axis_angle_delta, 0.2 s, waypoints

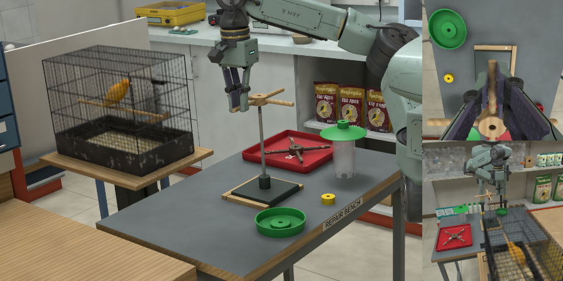R 724 -42 252, 0 0 -100, 100 7 0, 8. Base. Camera -331 1054 701, 69 -65 -33, -71 -70 -9

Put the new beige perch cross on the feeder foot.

position: 0.0 0.1 -1.4; gripper: 0.0
base: 0.0 0.0 0.0
